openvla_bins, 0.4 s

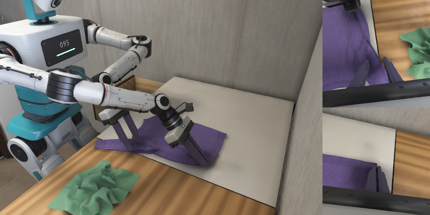R 150 191 847, 61 78 13, -42 46 -78, 4. L -106 136 916, 41 88 25, -50 44 -75, 47. Base. Camera 1417, -1 -86 -51

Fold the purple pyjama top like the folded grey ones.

128 128 128 128 128 128 0 127 138 134 128 128 128 93 128 128 128
